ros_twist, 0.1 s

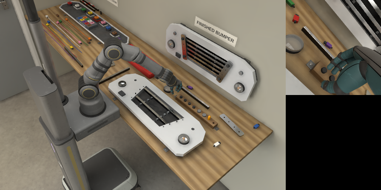R 504 -196 101, -1 0 -100, 100 3 -1, 23, tips 12 21 104, 20 57 105, 5 57 105. Base. Camera -327 -948 1162, 44 56 -70, 79 -62 0

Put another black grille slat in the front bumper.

twist: {linear: {x: 0.119, y: -0.014, z: -0.004}, angular: {x: 0.00, y: 0.00, z: 0.00}}
gripper: {position: 0.023}
thumb: {thumb_x: 0.000, thumb_y: 0.000, thumb_z: 0.000}
index: {index_x: 0.000, index_y: 0.000, index_z: 0.000}
middle: {middle_x: 0.000, middle_y: 0.000, middle_z: 0.000}
cmd_vel: {linear: {x: 0.000, y: 0.000}, angular: {z: 0.00}}
